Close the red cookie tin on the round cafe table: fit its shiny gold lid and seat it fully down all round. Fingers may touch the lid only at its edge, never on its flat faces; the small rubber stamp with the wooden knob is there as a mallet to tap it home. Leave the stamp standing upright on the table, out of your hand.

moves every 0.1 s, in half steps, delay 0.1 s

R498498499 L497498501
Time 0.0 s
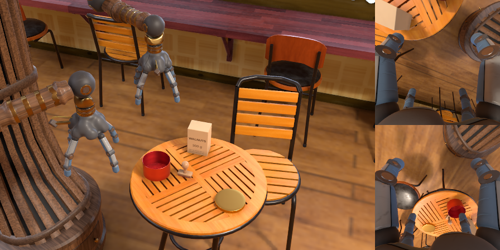C537 R420747537500600500561500579195t500390679i609500679m500609679r391500679e326683492 L469744636500600500439500421195t500610679i610500679m500390679r390500679e404679718

Le492510489
Le477526474
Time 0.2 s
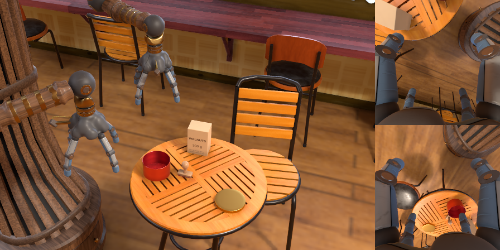C537 R420747537500600500561500579195t500390679i609500679m500609679r391500679e326683492 L469744636500600500439500421195t500610679i610500679m500390679r390500679e404679718

R496500500 L496498498e469534465
Le469536461
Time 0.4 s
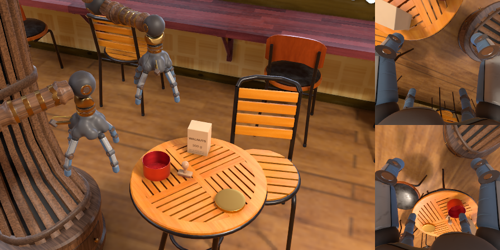C537 R420747537500600500561500579195t500390679i609500679m500609679r391500679e326683492 L469744636500600499439499421195t500610679i610500679m500390679r390500679e401682716

Le472534460
Le472532460
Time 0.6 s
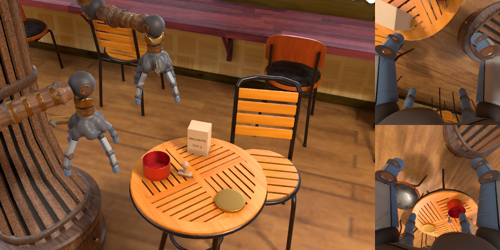C537 R420747537500600500561500579195t500390679i609500679m500609679r391500679e326683492 L469744636500600499439499421195t500610679i610500679m500390679r390500679e397686712

Le472530458
Le473528456
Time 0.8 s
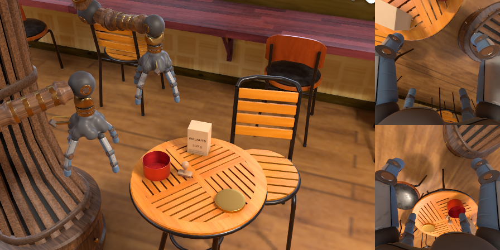C537 R420747537500600500561500579195t500390679i609500679m500609679r391500679e326684492 L469744636500600499439499421195t500610679i610500679m500390679r390500679e394689707

Le474526455
Le476526456
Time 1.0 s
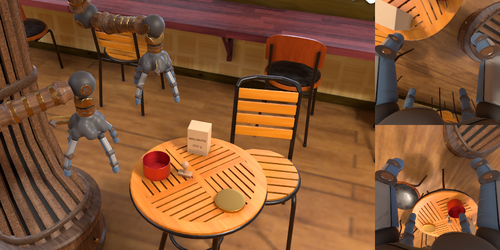C537 R420747537500600500561500579195t500390679i609500679m500609679r391500679e326683492 L469744636500600499439499421195t500610679i610500679m500390679r390500679e390692703

Le478524456
Le479522455
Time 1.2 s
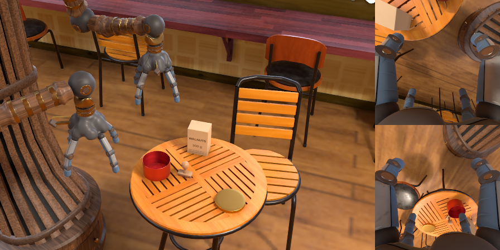C537 R420747537500600500561500579195t500390679i609500679m500609679r391500679e326683492 L469744636500600499439499421195t500610679i610500679m500390679r390500679e387695698

Le481520456
Le482518457
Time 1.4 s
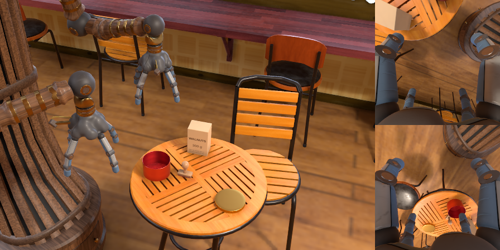C537 R420747537500600500561500579195t500390679i609500679m500609679r391500679e326683492 L469744636500600499439499421195t500610679i610500679m500390679r390500679e385697694

Le483518455
Le485516456
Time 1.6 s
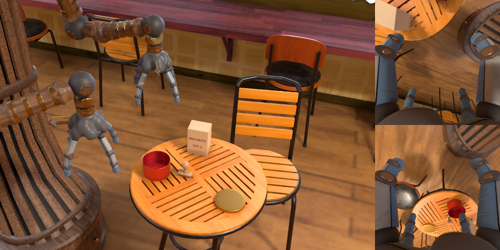C537 R420747537500600500561500579195t500390679i609500679m500609679r391500679e326683492 L469744636500600499439499421195t500610679i610500679m500390679r390500679e382699689

Le486514458
Le488512459
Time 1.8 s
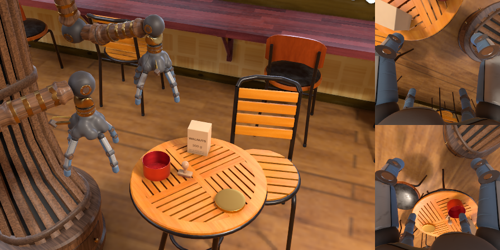C537 R420747537500600500561500579195t500390679i609500679m500609679r391500679e326684492 L469744636500600499439499421195t500610679i610500679m500390679r390500679e380701685

Le489512460
Lt500498500i498500500m500502500r502500500e491510461
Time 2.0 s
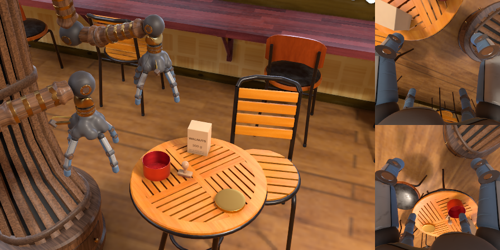C537 R420747537500600500561500579195t500390679i609500679m500609679r391500679e326683492 L469744636500600499439500421195t500610679i610500679m500390679r390500679e379702681

R496486495499500497500 L509498491t500493500i493500500m500507500r507500500
R490470490498500495500 L522498480t500488500i488500500m500512500r512500500
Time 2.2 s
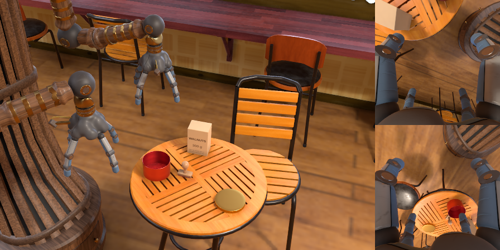C537 R420746536500600500561500579195t500390679i609500679m500609679r391500679e326683491 L470743636500600499439500421194t500607679i607500679m500393679r393500679e378703675

R483454482499500493500 L540498467t500489500i489500500m500511500r512500500
R478440477500500491500 L553498456t500492500i489500500m500511500r511500500
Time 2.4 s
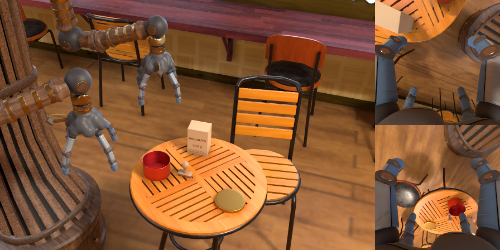C537 R418743535502600499561499579195t500390679i609500679m500609679r391500679e324683491 L473744633500600499439499421181t500600679i600500679m500400679r400500679e379704672

R476432473499500493500 L557498449t500495500i489500500m500511500r511500500
R475432471499500493500 L553494447t500495500i489500500m500511500r511500500
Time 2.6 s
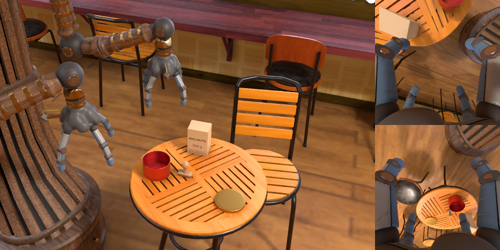C537 R416736532506600499561497579195t500390679i609500679m500609679r391500679e320682488 L479744628499600499439499421170t500595679i594500679m500406679r406500679e383705659

R476432473498500492500 L553492447t500494500i489500500m500511500r511500500
R474424472498500490500e482452440 L559490441t500493500i490500500m500510500r510500500
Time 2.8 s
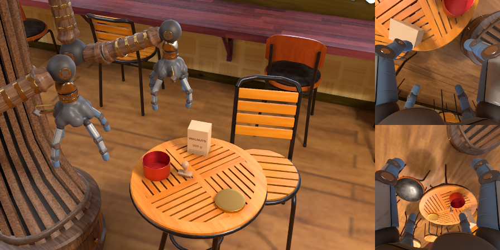C537 R414728529509600499561495579195t500390679i609500679m500609679r391500679e317681485 L485743622499600499439498421160t500592679i587500679m500413679r413500679e387705644

R472416467498500490500e487416409 L562486431t500492500i496500500m500504500r504500500e552472390
R472416467500500491500e482426427 L561482424t500492500i496500500m500504500r503500500
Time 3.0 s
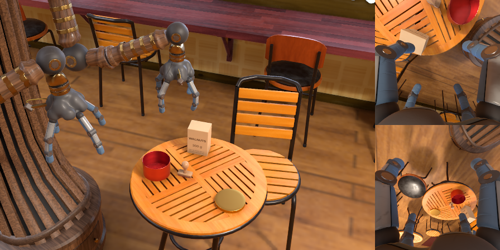C537 R411719526514599498561493579195t500390679i609500679m500609679r391500679e314676480 L492742615499600499439498421149t500588679i581500679m500419679r419500679e392703630

R473422470500500491500e474454459 L559480423t500501500i496500500m500504500r504500500
R477438479499500493500e480458465 L556476421t500492500i480500499m500520499r520500499
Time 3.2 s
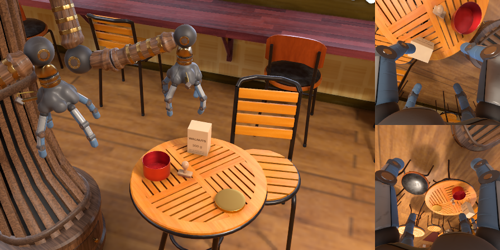C537 R408710522518598497560491579195t500390679i609500679m500609679r391500679e312668471 L499740606499600499439499421143t500583679i580500679m500420679r420500679e398699619

R484456487498500495500e489450460 L552472419t500498500i499500500m500501500r501500500
R492478494e498464474 L549472417t500494500i497500500m500503500r503500500
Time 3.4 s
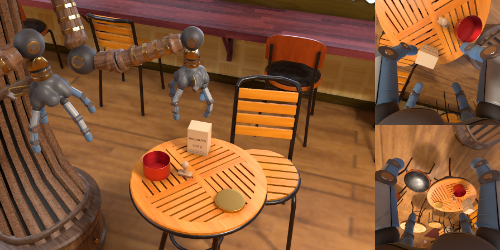C537 R406704519520598497560490579195t500390679i609500679m500609679r391500679e309663467 L505738597499600500439499421132t500581679i571500679m500429679r429500679e404695610

Re501486489 L547472416t500499500i510500500m500490500r490500500
R501498503 L546470418
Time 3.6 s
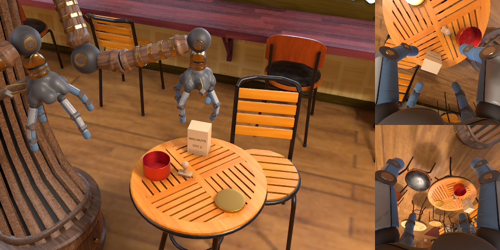C537 R406702519521598496560490579195t500390679i609500679m500609679r391500679e308659464 L510735588499600500439499421133t500579679i573500679m500427679r427500679e409690603

L544468417
L544470417i502500500m500498500
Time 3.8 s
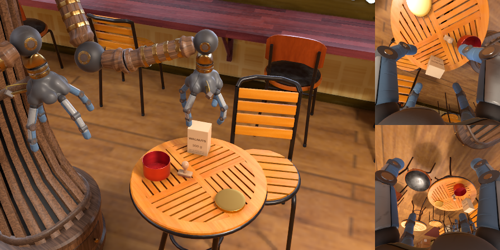C537 R406702519521598497560490579195t500390679i609500679m500609679r391500679e309659464 L516732579499600500439500421137t500579679i578500679m500422679r422500679e414685597

L543470419
L541470418
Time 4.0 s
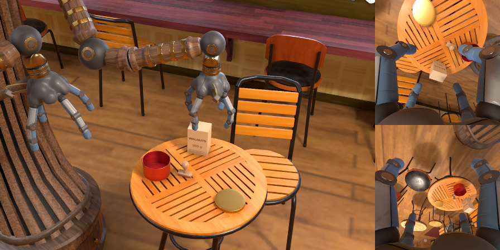C537 R406702519521598497560490579195t500390679i609500679m500609679r391500679e309659464 L521729569499600500439500421138t500579679i579500679m500421679r421500679e419679591

L543470419
L544470417
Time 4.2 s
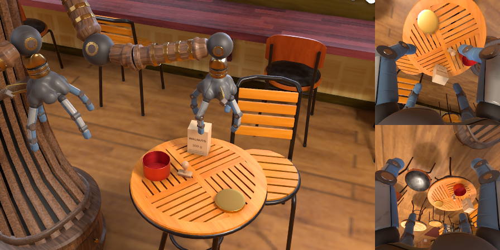C537 R406702519521598497560490579195t500390679i609500679m500609679r391500679e309659464 L526726560499600500439500421138t500579679i579500679m500421679r421500679e425672586

L543470419
R499498502 L542470421
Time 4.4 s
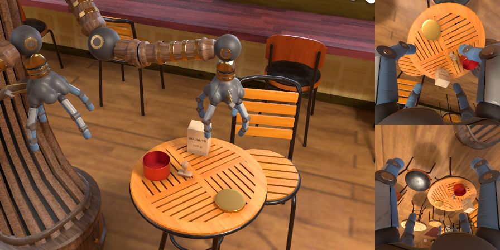C537 R406702519521598497560490579195t500390679i609500679m500609679r391500679e309659464 L531722550499600501439500421138t500579679i579500679m500421679r421500679e431665583

L539472426
L530478444
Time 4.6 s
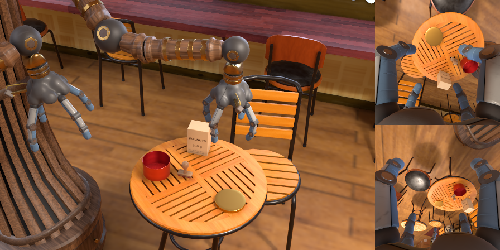C537 R406702519521598497560490579195t500390679i609500679m500609679r391500679e309659464 L536719541499600501439500421138t500579679i579500679m500421679r421500679e437656580

L520486463
L508492481
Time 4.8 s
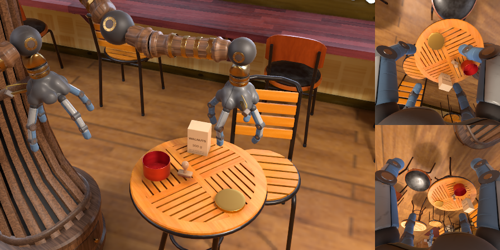C537 R406702519521598497560490579195t500390679i609500679m500609679r391500679e309659464 L539717535499600501439500421138t500579679i579500679m500421679r421500679e443648578

hold
hold
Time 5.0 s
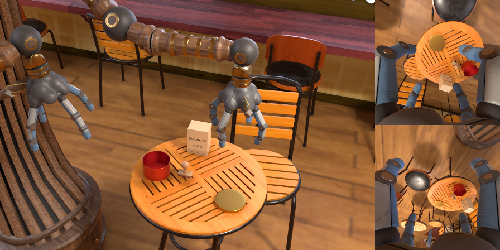C537 R406702519521598497560490579195t500390679i609500679m500609679r391500679e309659464 L540717533500600501439500421138t500579679i579500679m500421679r421500679e445645578

hold
L498498504
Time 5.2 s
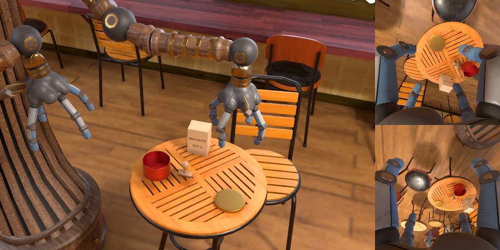C537 R406702519521598497560490579195t500390679i609500679m500609679r391500679e309659464 L540717533500600500439500421138t500579679i579500679m500421679r421500679e445645578

hold
L497498505
R498498504 L497496505
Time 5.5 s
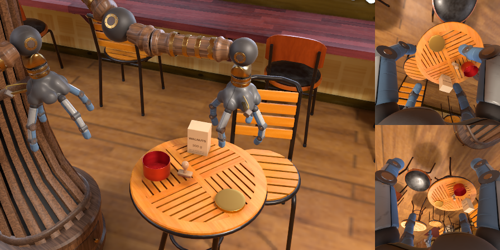C537 R406702519521598497560490579195t500390679i609500679m500609679r391500679e309659464 L540717533500600500439500421138t500579679i579500679m500421679r421500679e445646578

L497496505
hold
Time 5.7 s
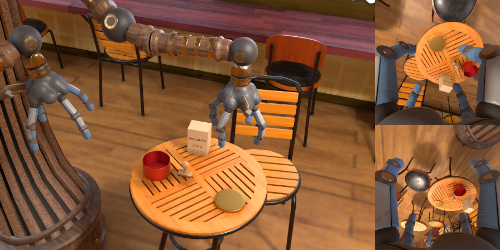C537 R406702519521598497560490579195t500390679i609500679m500609679r391500679e309659464 L540717534500600500439500421138t500579679i579500679m500421679r421500679e444646578

R500498504
hold
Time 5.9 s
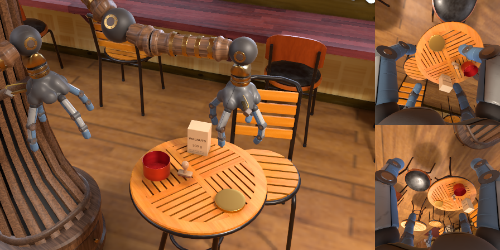C537 R406702519521598497560490579195t500390679i609500679m500609679r391500679e309659464 L540717534500600500439500421138t500579679i579500679m500421679r421500679e444646578

R499500502 L498500504
R499506502e500508500 L498506504e511494501
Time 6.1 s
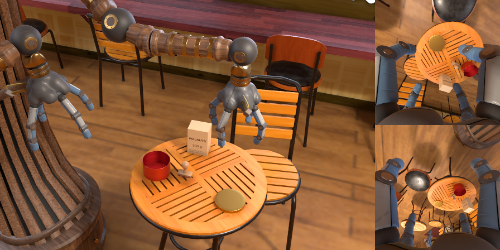C537 R406702519521598497560490579195t500390679i609500679m500609679r391500679e309659464 L540717534500600500439500421138t500579679i579500679m500421679r421500679e444646578

R498514504e500516500 L498514504e511502501
R498522504e500524500 L499520502e511512501
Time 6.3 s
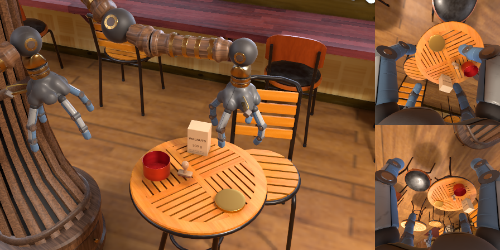C537 R406704519521598497560490579195t500390679i609500679m500609679r391500679e309660464 L540719534500600500439500421138t500579679i579500679m500421679r421500679e444647578

R499528502e501530498 L499526502e511522501
R499536502e503538499 L498536504e510530503
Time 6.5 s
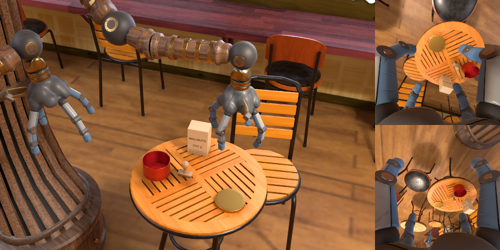C537 R406706519521598497560490579195t500390679i609500679m500609679r391500679e308662464 L540721534500600500439500421138t500579679i579500679m500421679r421500679e444648578

R501542503e500542500 L498542504e510532503
R501548503e497542501 L498548504e511532506
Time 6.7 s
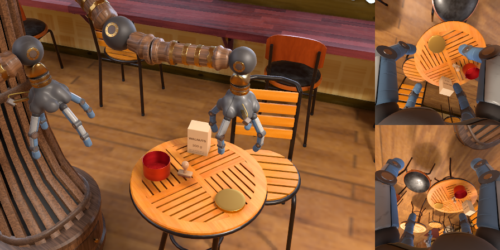C537 R406711519521598497560490579195t500390679i609500679m500609679r391500679e308666464 L540726534500600500439500421138t500579679i579500679m500421679r421500679e444653578

R499544502e497540501 L498542504e512530504
R499538502e500538500 L498536504e510530503
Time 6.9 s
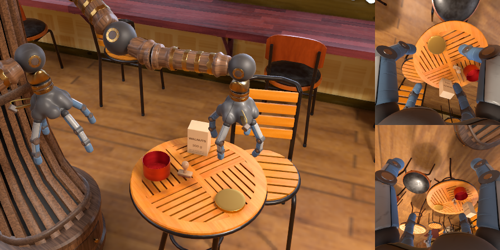C537 R406717519521598497560490579195t500390679i609500679m500609679r391500679e308671464 L540731534500600500439500421138t500579679i579500679m500421679r421500679e445657578

R499536502e503538499 L498534504e510530503
R499536502e501538498 L498538504e510530503
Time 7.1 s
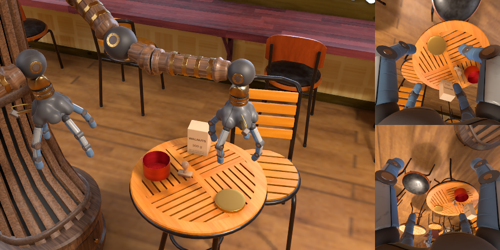C537 R406721519521598497560490579195t500390679i609500679m500609679r391500679e308675464 L540735534500600500439500421138t500579679i579500679m500421679r421500679e444662578

R499538502e500538500 L499538502e512530504
R499536502e500538500 L499536502e510528503
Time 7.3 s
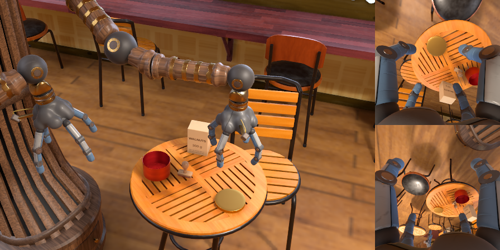C537 R406726519521598497560490579195t500390679i609500679m500609679r391500679e308682464 L540741534500600500439500421138t500579679i579500679m500421679r421500679e445668578

R498536504e503538499 L498534504e510528503
R498534504e503538499 L496534503e508530502
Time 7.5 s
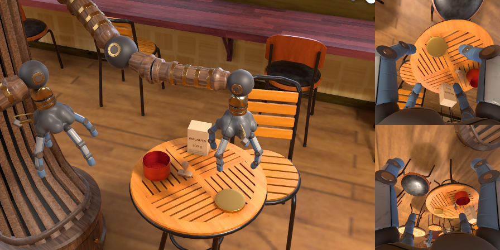C537 R406729519521598497560490579195t500390679i609500679m500609679r391500679e308684464 L540744534500600500439500421138t500579679i579500679m500421679r421500679e445670578

R499534502e503538499 L498534504e510530503
R501538503e501538498 L498538504e510530503
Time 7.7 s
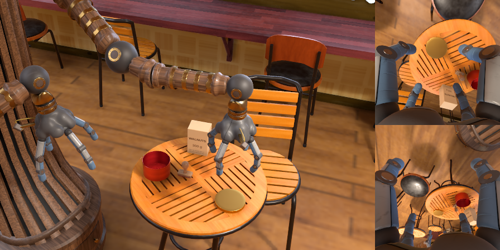C537 R406733519521598497560490579195t500390679i609500679m500609679r391500679e308688464 L540748534500600500439500421138t500579679i579500679m500421679r421500679e445674578

R501540503e501538498 L498538504e510530503
R499538502e500538500 L497536501e510530503
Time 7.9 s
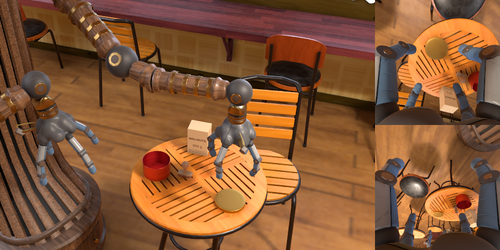C537 R406738519521598497560490579195t500390679i609500679m500609679r391500679e308692464 L540753534500600500439500421138t500579679i579500679m500421679r421500679e445679578

R499536502e500538500 L499534502e510530503
R499534502e501538498 L498536504e510530503
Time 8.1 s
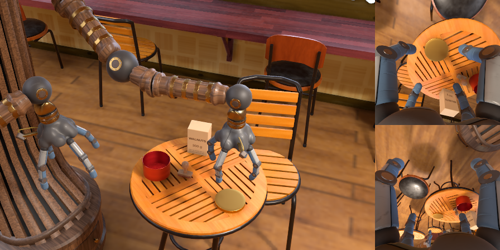C537 R406742519521598497560490579195t500390679i609500679m500609679r391500679e308697464 L540757534500600500439500421138t500579679i579500679m500421679r421500679e445683578

R499534502e503538499 L498534504e510530503
R499538502e500538500 L498536504e510530503
